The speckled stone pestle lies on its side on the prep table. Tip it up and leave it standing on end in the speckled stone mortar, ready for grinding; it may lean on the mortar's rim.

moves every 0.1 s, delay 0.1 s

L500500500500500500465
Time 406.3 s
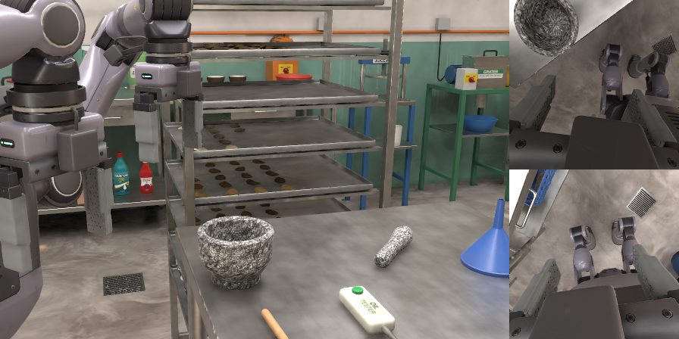C515 R451554379500600500450500413094e403513328 L469547450500600500450500413094e438509513

L508502504500497500500
L521505510499493499500
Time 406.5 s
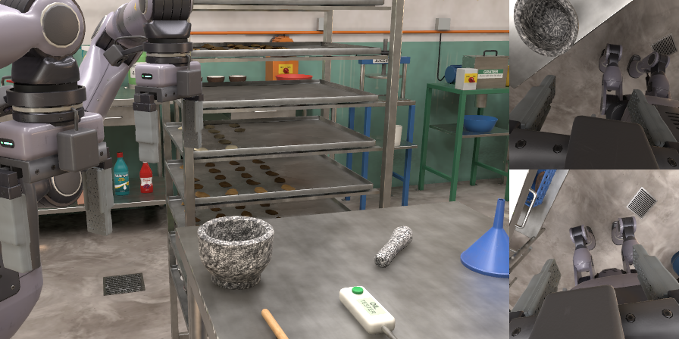C515 R451554379500600500450500413094e403513328 L469547451500600500450500413094e438509513

L532509514498488498500
L537510516497484498500
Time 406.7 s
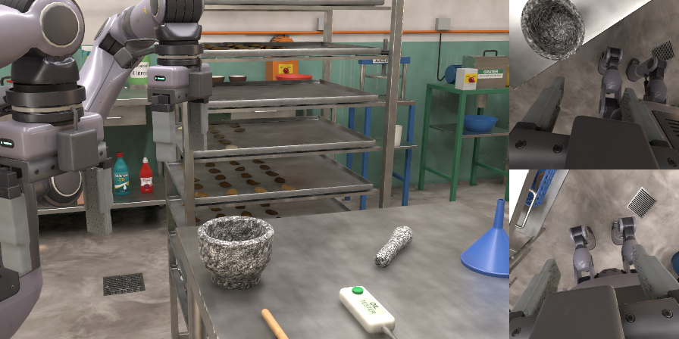C515 R451554379500600500450500413094e403513328 L474549453501600499456499410060e439510514

L538511517497482497500
L538511517498481496500
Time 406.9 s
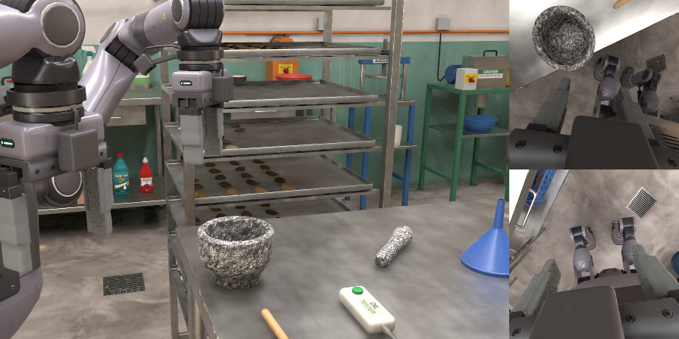C515 R451554379500600500450500413094e403513328 L482551456502600496468497405059e441512515

L538512516498481496500e505504501
L537513516498481496500e505502500
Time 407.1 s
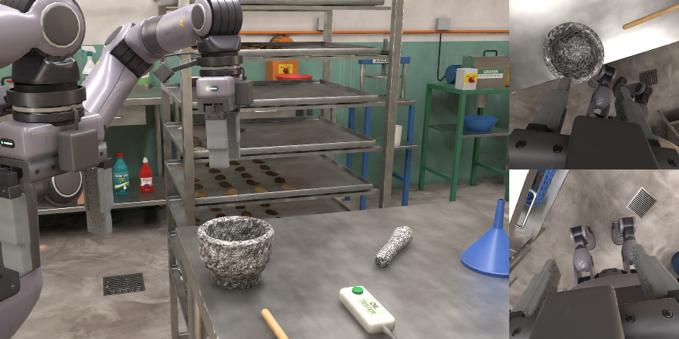C515 R451554379500600500450500413094e403513328 L490553460505600495481496402059e443514516

L537513517498481496500e506503499
L537514517498482496500
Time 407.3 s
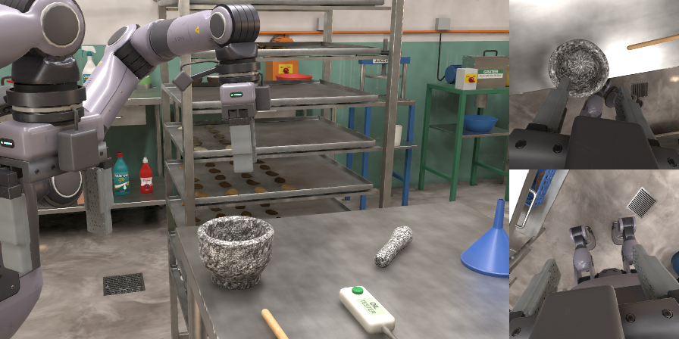C515 R451554379500600500450500413094e403513328 L498556463508600495495495400059e444514516

L537514516499482496500
L536514516499481496500
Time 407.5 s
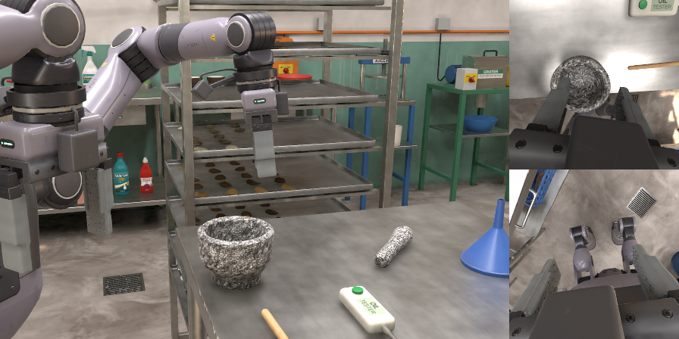C515 R451554379500600500450500413094e403513328 L506559466512599494508493401059e445515516

L536515516499481495500
L536516517499481495500
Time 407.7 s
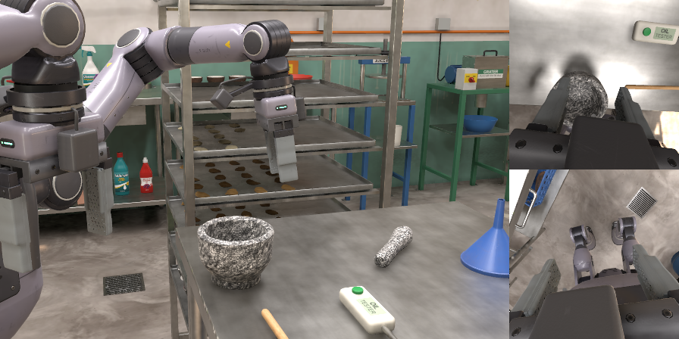C515 R451554379500600500450500413094e403513328 L514562470515599495522492403059e448515515

L536516517500482495500
L536517517500482496500
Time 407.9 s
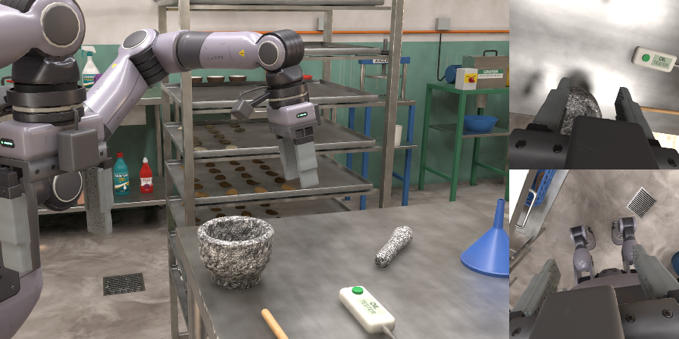C515 R451554379500600500450500413094e403513328 L522566473519598497535491407059e450516514

L535518517500482496500
L534518516500482495500
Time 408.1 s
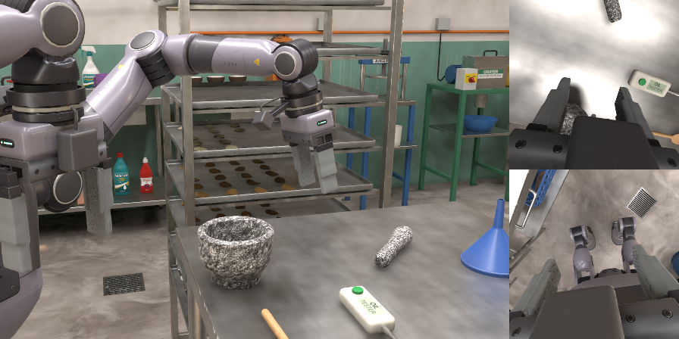C515 R451554379500600500450500413094e403513328 L529569477521598500546490412059e454516512

L534519516501481495500
L534520516502481495500
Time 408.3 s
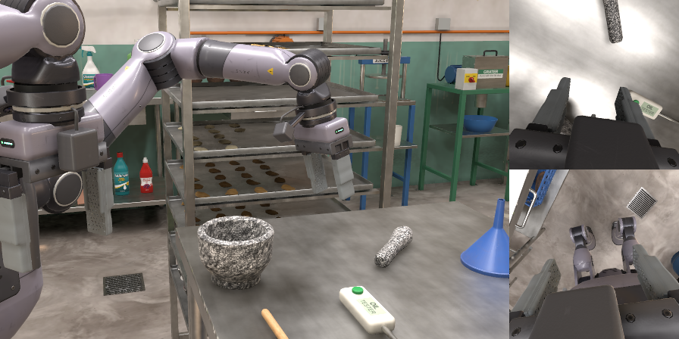C515 R451554379500600500450500413094e403513328 L537573480524597503558488419059e457517510

L532522516501482495500
L531523516501482495500
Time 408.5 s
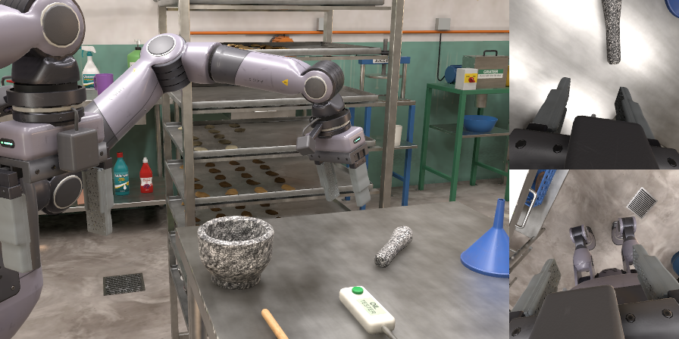C515 R451554379500600500450500413094e403513328 L544578484526596508568487428059e461518506

L532525516502483496500
L532529516502485497500
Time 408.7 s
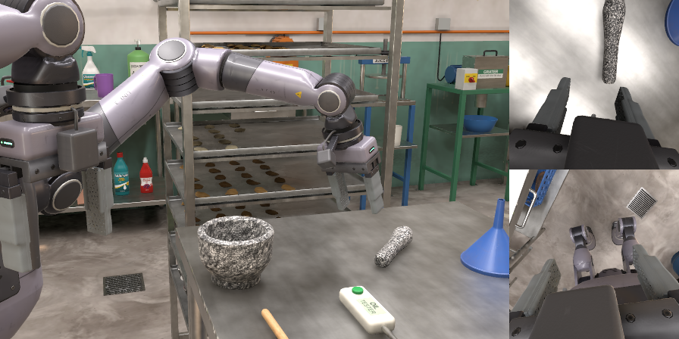C515 R451554379500600500450500413094e403513328 L550583487528595512577486437059e466520503

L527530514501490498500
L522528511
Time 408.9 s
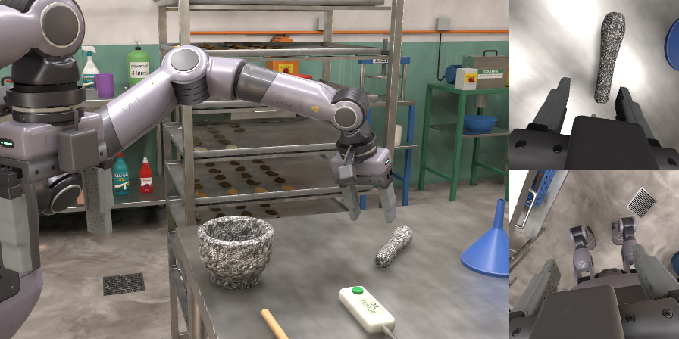C515 R451554379500600500450500413094e403513328 L557589491528595516582485445059e471523498

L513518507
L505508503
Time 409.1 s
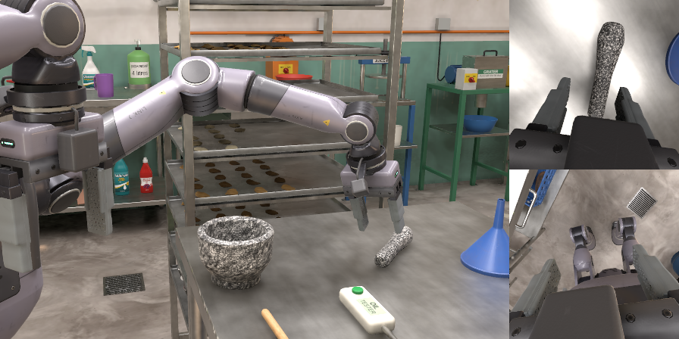C515 R451554379500600500450500413094e403513328 L561595493528595517583485447059e475527496

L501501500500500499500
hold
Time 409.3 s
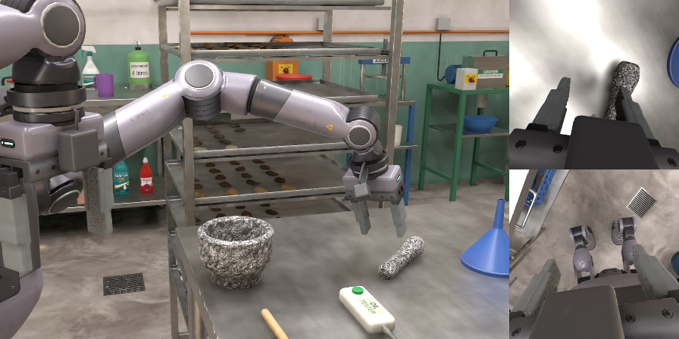C515 R451554379500600500450500413094e403513328 L562596493528595517583485447059e477529495

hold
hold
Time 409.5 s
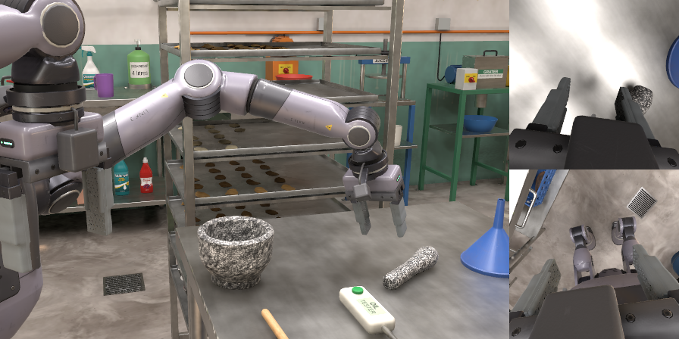C515 R451554379500600500450500413094e403513328 L562596493529594517583484447059e477529495

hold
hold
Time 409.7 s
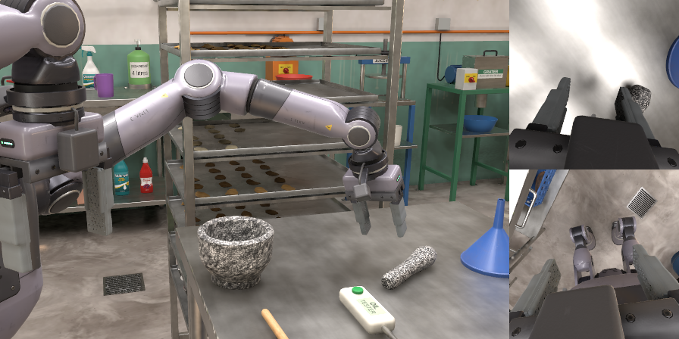C515 R451554379500600500450500413094e403513328 L562596493529594517583484447059e476529495

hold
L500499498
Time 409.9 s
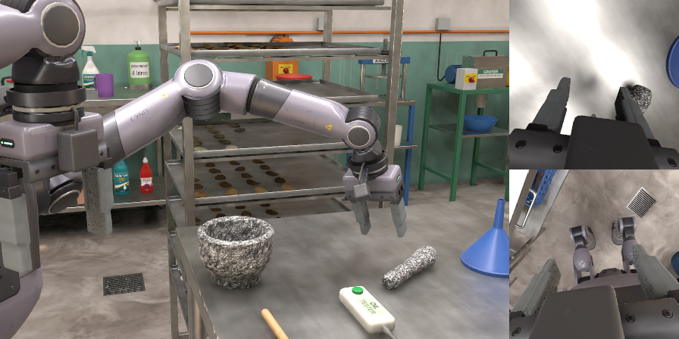C515 R451554379500600500450500413094e403513328 L562596493529594517583484447059e476529495

L502495485500504500500
L504490469500508500500
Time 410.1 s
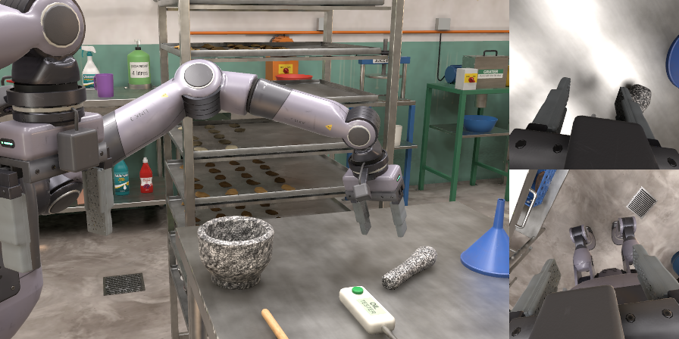C515 R451554379500600500450500413094e403513328 L562595492529594517583484447059e476529495

L506492458500510501500
L506498456500511501500
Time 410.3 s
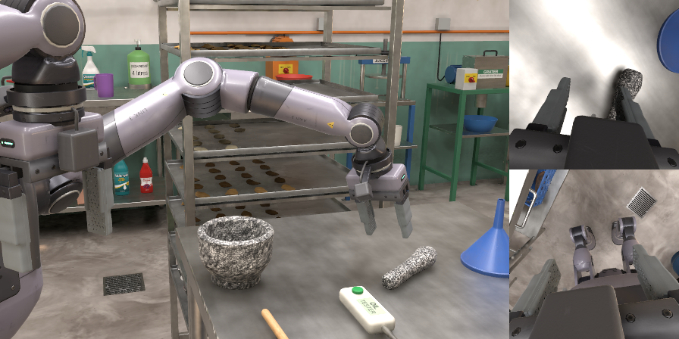C515 R451554379500600500450500413094e403513328 L563593484530594515579484441059e477528493

L506505459500510500500
L505508465500509500500
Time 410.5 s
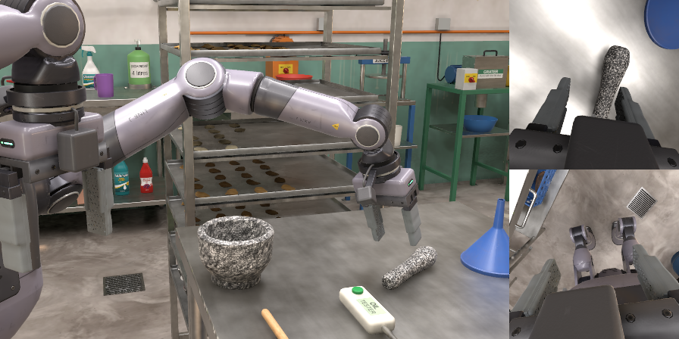C515 R451554379500600500450500413094e403513328 L564593475530595512574485435059e479528488

L503507479
L501503492499502500500
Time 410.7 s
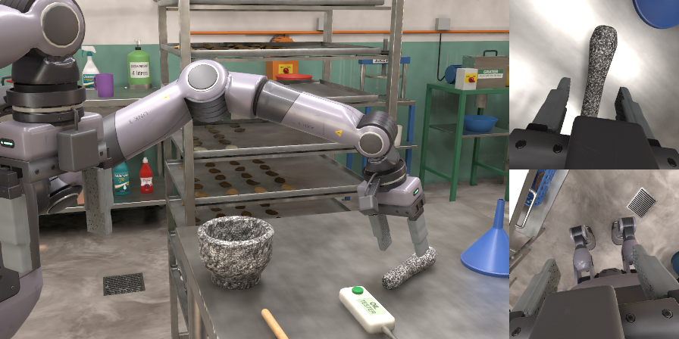C515 R451554379500600500450500413094e403513328 L565595468531595511570485430059e480528485

hold
hold
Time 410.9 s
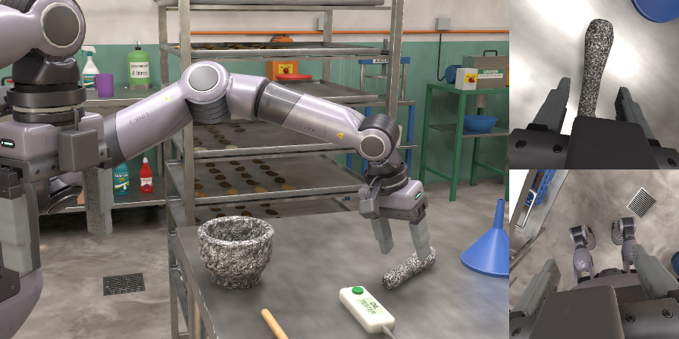C515 R451554379500600500450500413094e403513328 L565595468531595510570485430059e481528484

L503510502
L506520504500499500500
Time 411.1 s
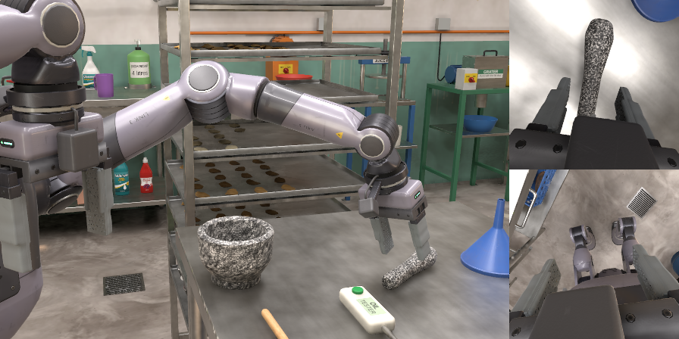C515 R451554379500600500450500413094e403513328 L565595468531595510570484430059e481528484

L507524505
L507519503
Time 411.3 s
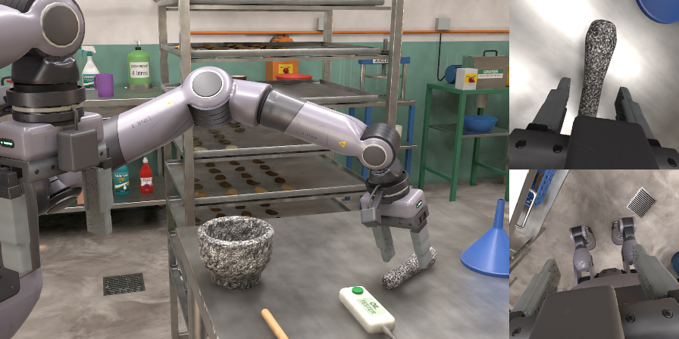C515 R451554379500600500450500413094e403513328 L566600469531595510571485431059e482531483

L504511502
hold
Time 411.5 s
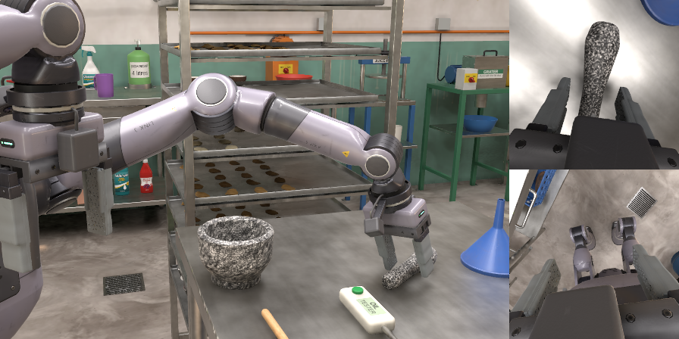C515 R451554379500600500450500413094e403513328 L568604469531595510571484431059e484533483

L500500500
L500500500500500499460
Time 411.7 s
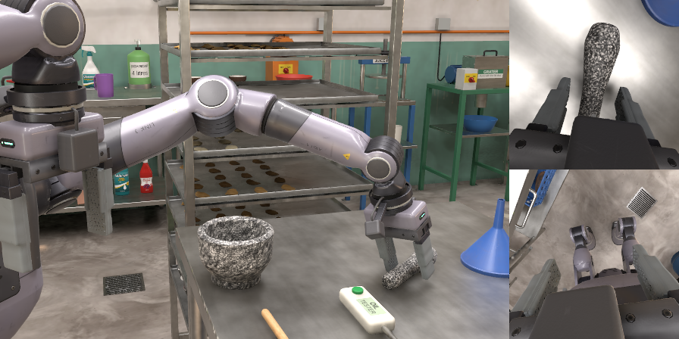C515 R451554379500600500450500413094e403513328 L568604469531595510571484431059e484534482

L500500500500500500460
L500500500500500500460
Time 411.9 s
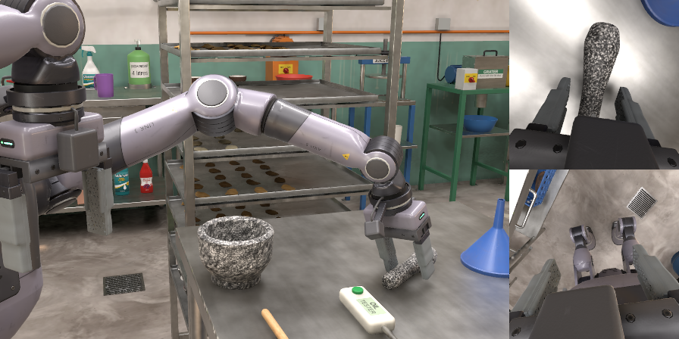C515 R451554379500600500450500413094e403513328 L568604469531594510571484431059e484534483

hold
hold
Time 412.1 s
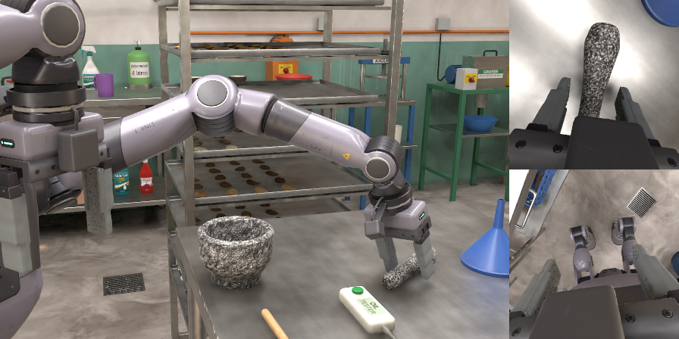C515 R451554379500600500450500413094e403513328 L568604469531594510571484431056e484534483

L500500500500500500460
hold
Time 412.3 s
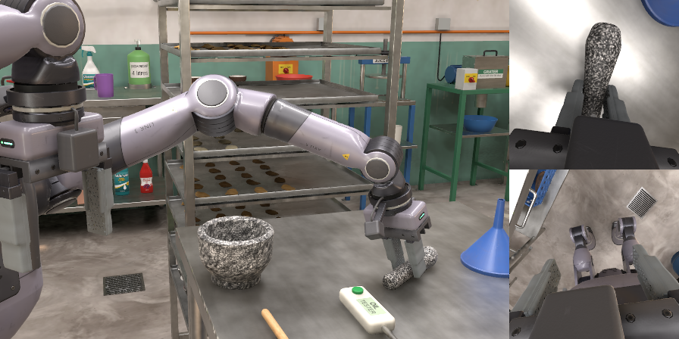C515 R451554379500600500450500413094e403513328 L568604469531594510571484431028e484534483

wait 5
L497483502
L492466505501500500500
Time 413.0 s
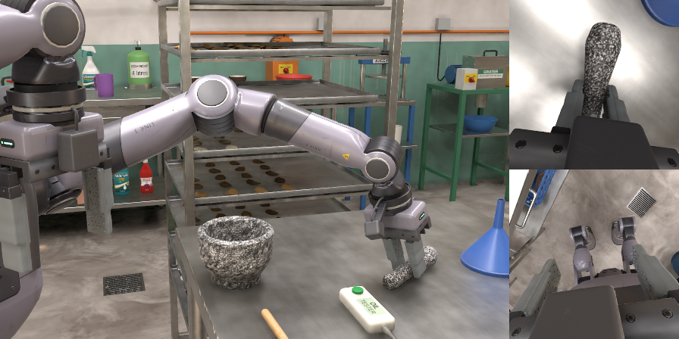C515 R451554379500600500450500413094e403513328 L568604469531595510571484431028e484534483

L483452507
L473452507500500500500
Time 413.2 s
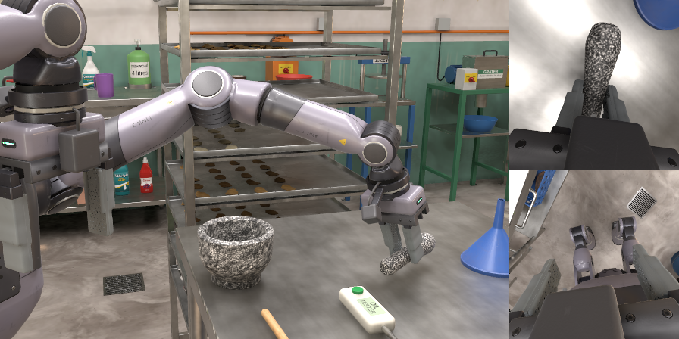C515 R451554379500600500450500413094e403513328 L566596471531594511570485431028e482531484

L467458505497499501500
L466466504493498502500
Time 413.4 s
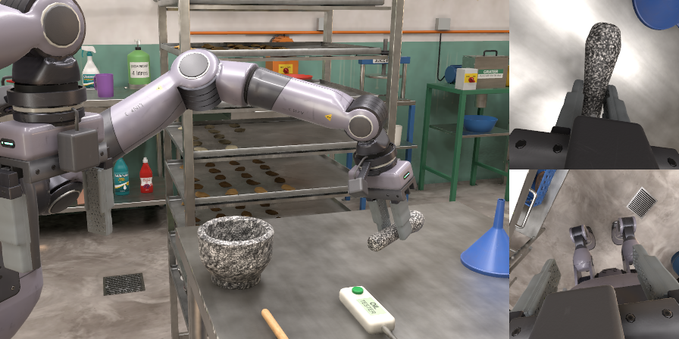C515 R451554379500600500450500413094e403513328 L560586472531594510570484431028e477524489

L470475500488497503500
L475483498484496504500
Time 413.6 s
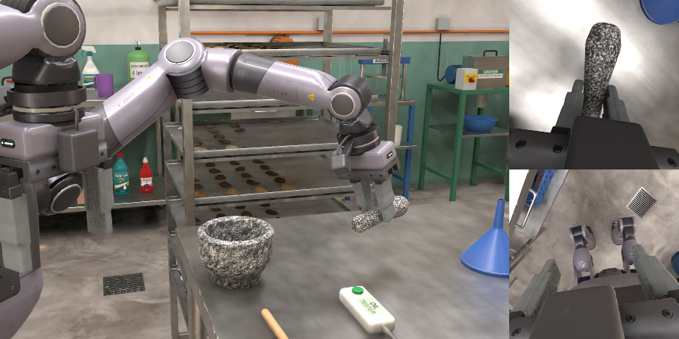C515 R451554379500600500450500413094e403513328 L552580473530595505572481433028e471520495

L478488497482495504500
L478488497481495505500
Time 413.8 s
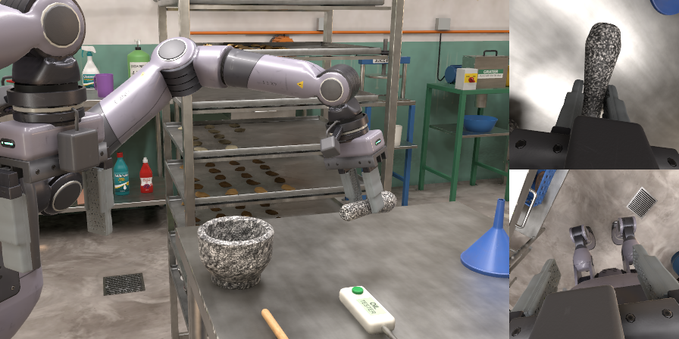C515 R451554379500600500450500413094e403513328 L548577472527596494574475438028e467519501

L478488497482496506500
L478488497482496506500
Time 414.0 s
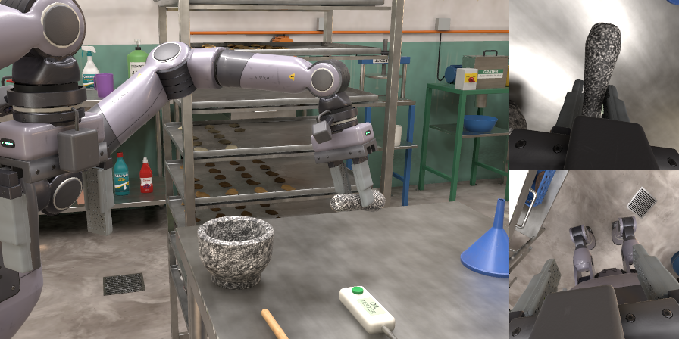C515 R451554379500600500450500413094e403513328 L543574471524595481577470444028e464521507

L477489496482496507500
L476489496482496508500
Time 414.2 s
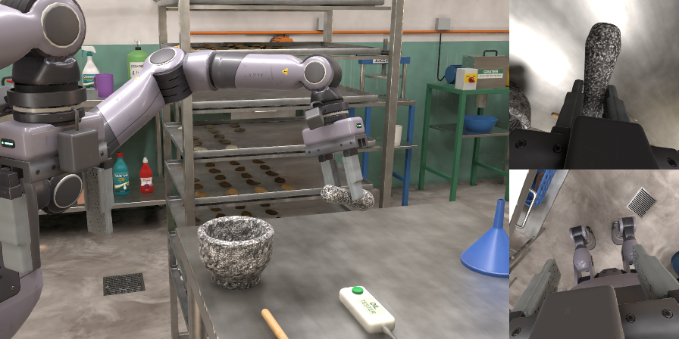C515 R451554379500600500450500413094e403513328 L538572471520593469580467451028e461524512

L477489496483496508500
L477489497483496508500e488518520
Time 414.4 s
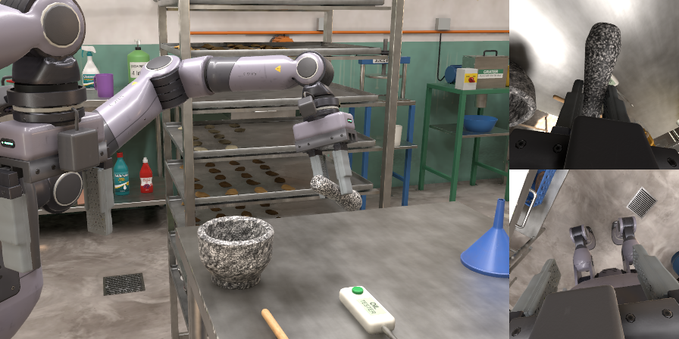C515 R451554379500600500450500413094e403513328 L533570470515590458584466457028e458528517

L476490497483497509500e488521519
L475490497483497509500e490524518
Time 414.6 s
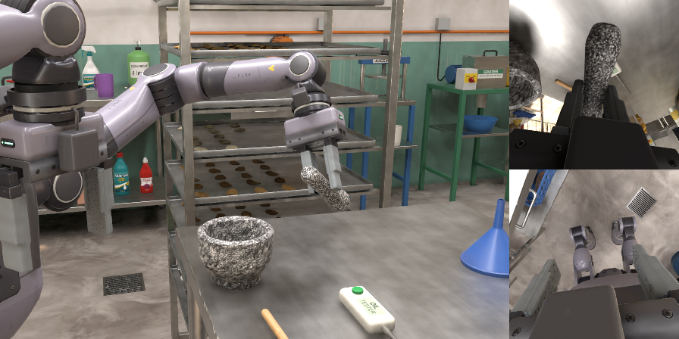C515 R451554379500600500450500413094e403513328 L528567469512584448587466464028e456532521

L476491497484497510500
L475491497484497510500
